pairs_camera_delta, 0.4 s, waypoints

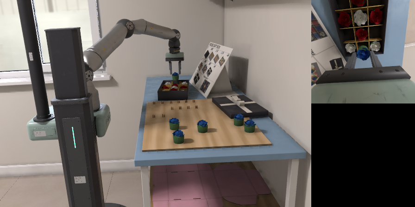R 122 -194 1874, 6 96 29, -99 1 15, 42. Camera 475, -6 -96 -29

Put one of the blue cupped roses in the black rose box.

position x=+2 y=+34 z=+10 grip=-2
